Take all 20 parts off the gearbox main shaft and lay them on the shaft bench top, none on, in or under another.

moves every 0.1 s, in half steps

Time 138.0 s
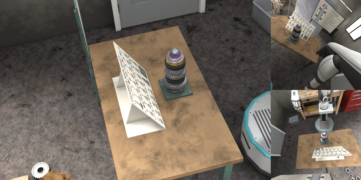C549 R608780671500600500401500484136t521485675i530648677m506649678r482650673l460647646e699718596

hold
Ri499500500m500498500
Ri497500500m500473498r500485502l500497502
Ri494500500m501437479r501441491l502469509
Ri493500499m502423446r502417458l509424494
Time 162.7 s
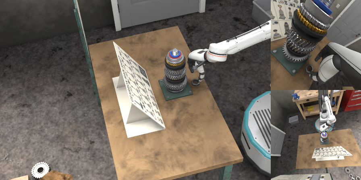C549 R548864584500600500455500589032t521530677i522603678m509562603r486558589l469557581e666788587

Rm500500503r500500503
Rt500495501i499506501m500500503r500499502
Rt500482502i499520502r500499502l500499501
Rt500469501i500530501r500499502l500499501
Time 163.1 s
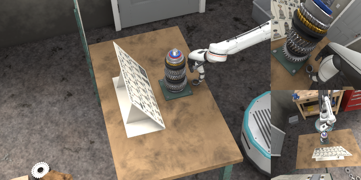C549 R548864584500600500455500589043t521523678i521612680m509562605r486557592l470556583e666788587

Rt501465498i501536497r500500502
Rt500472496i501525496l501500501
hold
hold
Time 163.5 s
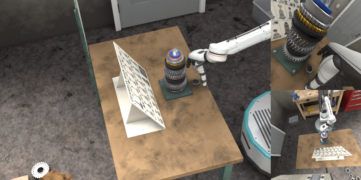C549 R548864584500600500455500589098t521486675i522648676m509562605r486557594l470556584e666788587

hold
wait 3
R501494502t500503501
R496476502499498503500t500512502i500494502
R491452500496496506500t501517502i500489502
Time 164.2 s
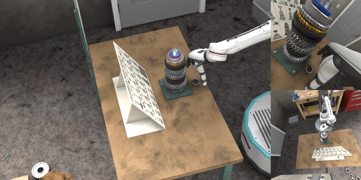C549 R547862584499600500454500589095t521488676i522647677m509562605r486557594l470556584e666788587

R486424497495492509500t501514500i500489501
R481402497492488512500t500510500i500489500
R479392496489484516500t500510500i500490500
R479390496488482518500t500513500i500488500
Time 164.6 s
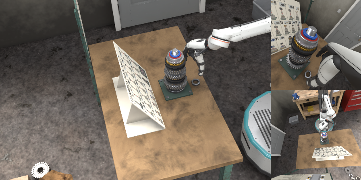C549 R543843583491599494447500585070t522506677i522631678m509562605r486557594l470556584e670786589

R479392496488482518500t500511500i500489500
R480390498488482518500t500510500i500489500
R475394498487484516500t500508495i500489497
R469396498487486516500t500509489i500489491
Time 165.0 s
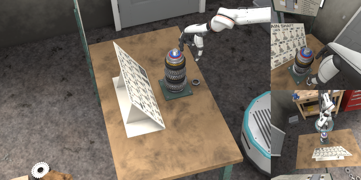C549 R537819581481597484436500577048t522520676i522616678m509562605r486557594l470556584e672785591

R460420498490488513500t500508486i500490486
R452446499491490510500i500495491
R442484492t501503492i501496491
R442514486497498503500t501506492i501496494
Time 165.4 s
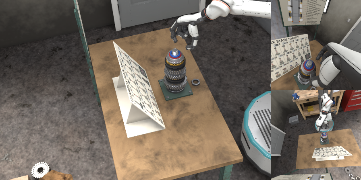C549 R526806580476594477431500572034t522528661i522605664m509562605r486557594l470556584e661790591

R456526484t500501497i500498496
R475520487
R492510492t500498501
hold
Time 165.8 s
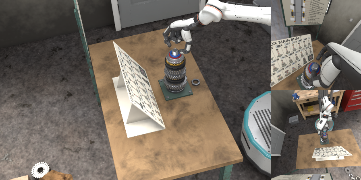C549 R520811577476594476430500572032t522530658i523603660m509562605r486557594l470556584e655793589

hold
hold
hold
hold
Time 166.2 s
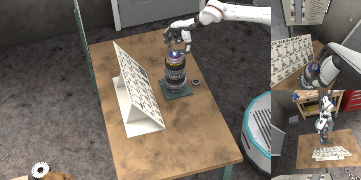C549 R520811577476594476430500572031t523530658i523603660m509562605r486557594l470556584e656792589

R500514500
R500528500
R500530500
R501522502
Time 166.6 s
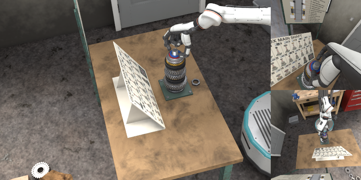C549 R519817577476594476430500572031t523530658i523603660m509562605r486557594l470556584e658791590

R503512501
hold
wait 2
Rt501506497i501496497
hold
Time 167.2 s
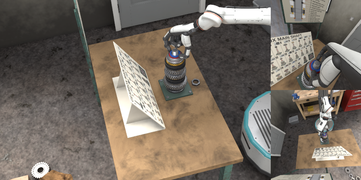C549 R519818577476594476430500572030t523531657i523602659m509562605r486557594l470556584e659791590

Ri501496497
Rt499497501i500502500
Rt499499501i500499500m500500499r500500499
Rt500503498i501496498m500500496r500500496l500500497
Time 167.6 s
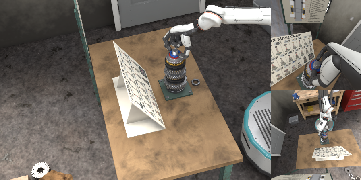C549 R519818577476594476430500572027t523533656i523600657m509562605r486557594l470556584e658791590

Rt501505497i501494497m500499495l501500496
Rt501507497i501493498m500500495r500500496l501501496
Rm500500495r500500496l501501496
Rm500500496r500500496
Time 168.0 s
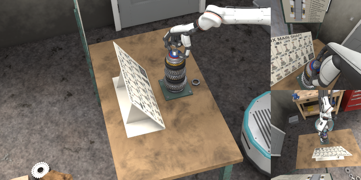C549 R519818577476594476430500572026t523533655i524599657m509562599r486557588l470557580e658791590

Rm500500496r500501496l500501497
Rm500500496r500501496l500501497
Rm500500496r499501496l500501497
Rm500500496r499501496l500501497
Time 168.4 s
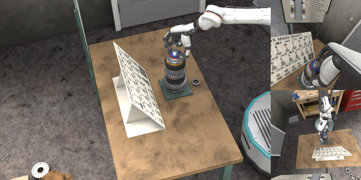C549 R519818577476594476430500572026t523533655i524599657m509562593r486558583l470558575e659791590

hold
R501488502m500501497r500502498l500501498
R501468502
R504448498
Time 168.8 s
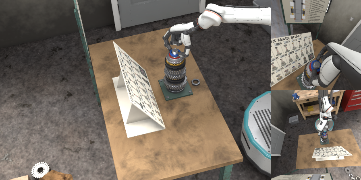C549 R519815577476594476430500572026t523533655i524599657m509563590r486559580l469559573e657792590

R504434494m500501499r499502499
R500444476500496500500
R498468451500492500500
R496500425500490500500
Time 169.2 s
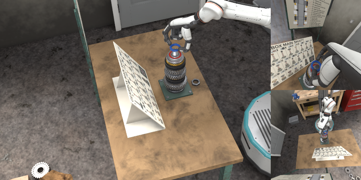C549 R519804571476594476429500570027t523533655i524599657m509564589r485561580l469560573e650796587

R495524413500488500500
R495542408500486500500
R496552410498484501500
R495556417498482501500
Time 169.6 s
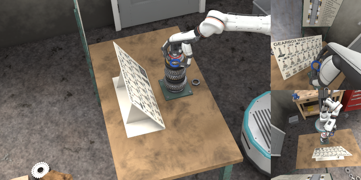C549 R518813551479594474422500562027t523533655i524599657m509564589r485561580l469560573e650797581

R495560419498482501500
R496564421498482501500
R497564423498482501500
R496564421498480501500
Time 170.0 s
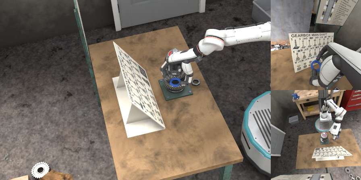C549 R517827533483594471414500551027t523533655i524599657m509564589r485561580l469560573e650798577

R496564421498480501500
R494566422499480503500
R495566424497482503500
R496566421496482502500
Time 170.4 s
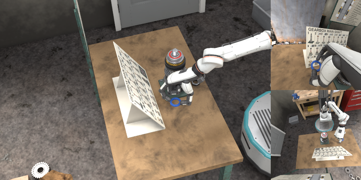C549 R516842515487594469407500537027t523533655i524599657m509564589r485561580l469560573e649801573

R495564424498484501500
R495566424498484501500
R496570425498484501500
R496578434498486501500
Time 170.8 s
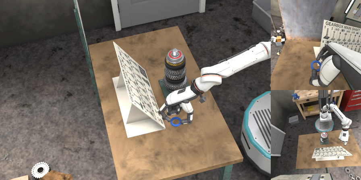C549 R516857498492594468403500526027t523533655i524599657m509564589r485561580l469560573e644807566

R497584447496488502500
R498584464496490502500
R499578483
R501558497
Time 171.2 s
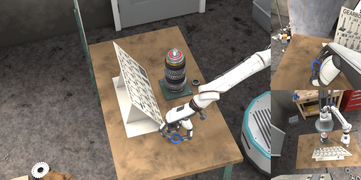C549 R515875489494594467402500519027t523533655i524599657m509564589r485561580l469560573e641811563

R502536504498500501500t500507499i501493497
R500516504
hold
hold
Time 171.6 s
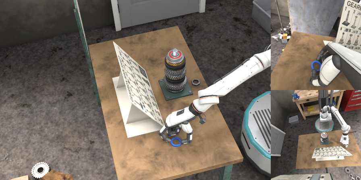C549 R515881489494594466402500518027t523533656i524599656m509564589r485561580l469560573e641811563

hold
R501498502t500503499i501497499
R501496502t500501500i500499500
R503492501t500499500i500501500
R503490501t500498500i500502500
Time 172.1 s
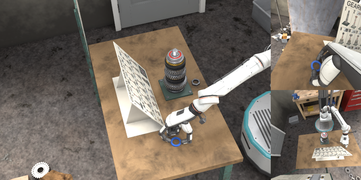C549 R515880489494594466402500519027t523533656i524599657m509564589r485561580l469560573e641811563

R501484502t500497500i500503501
R501478502t498496504i499505505m500499505r500499502l501498503
R501462502t498498504i498504505m500499508r501495505l500498504
R503448501m500499508r500497508l501497508
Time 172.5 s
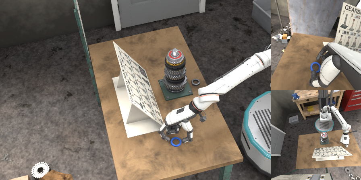C549 R515876489494594466402500519033t522529659i523604661m509563593r486559582l469558575e641811563

R503452501t499500502m500500509r500499505l500499505
R501466502t500500501m500500508r500500504l500500504
R502484504t501500500m500499506r500500503l501500502
Rm500499503r500500503l501500502
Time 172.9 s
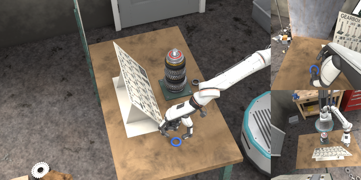C549 R515868489494594467402500519033t521529660i522605662m509562604r486557589l469557581e641811563

Rm500500502r500500503l501500502
Rr500500503l500500502
hold
Rt500496505i499505506
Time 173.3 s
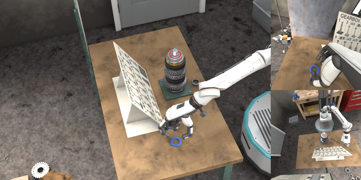C549 R515868489494594466402500519033t522529660i522605662m509562605r486557593l469556584e641811563

Rt503483513i498519514r500500501
Rt500470516i499534515
Rt496467510i501534507l501499501
Rt500475503i502518501
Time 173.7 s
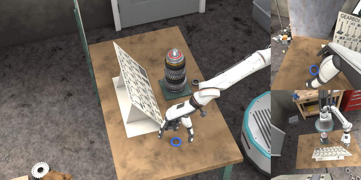C549 R515868489494594466402500519087t521495677i521644677m509562606r486557593l470556584e641811563

Rt501485498i501508498
Rt501493498
Rt499497499
hold
hold
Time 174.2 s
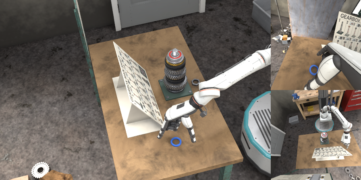C549 R515868489494594466402500519098t522484675i522644678m509562606r486557594l470555585e641811563

hold
hold
R501476506t500511501i500496500
R502452514t500516501i500490500
R504430535498506501500t500516501i500491500
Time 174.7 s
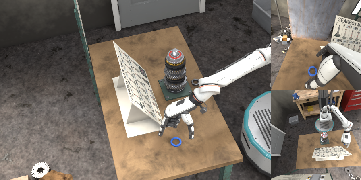C549 R515862491493594466402500519080t522497676i522635679m509562606r486557594l470555585e642810564

R507420556496510502500t499513500i500494498
R509418570494512501500t499514500i500493499
R508422579494514501500t500514500i500489500
R509428581494516501500t500511500i500487500
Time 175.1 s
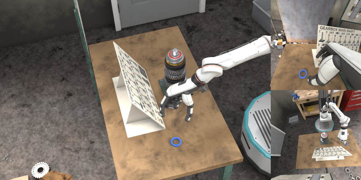C549 R516845507488592463404500529057t521514676i522624678m509562606r486557594l470555585e647802571

R509430581494516502500t500504500i500489500
R510428583494518502500t500503500i500495500
R510428583494518502500t500501500
R510428583493518503500t500505500i500495500m500500497r500501498l500500498
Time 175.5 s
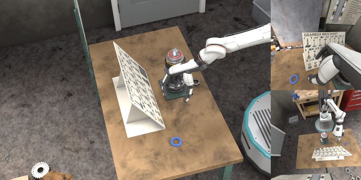C549 R517829524481590460409500542050t521518676i522616678m509562605r486557594l470555585e654795579

R510428583493520503500t500499500i500499500m500499500r500501500l501500500
R510428583494520502500t500504500i500495500m500500499r500500499l500500499
R510426583494520502500t500498500i500501500m500500502r500500501l500500501
R512430582495518504500t500499500
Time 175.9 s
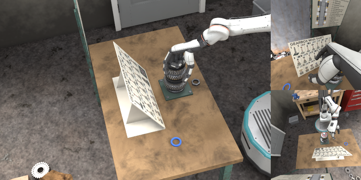C549 R519814542473587458416500555047t522520676i522613678m509562605r486557593l470556584e660791584

R512434584495518504500m500500501
R514442588495518504500
R515452594495518504500
R520470601495516504500
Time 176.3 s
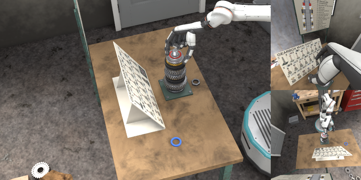C549 R521802561464584458424500566048t522518676i522614678m509562606r486557593l470556585e665788590

R520488601497514503500
R515514585497512503500
R508536564499510503500
R501556537
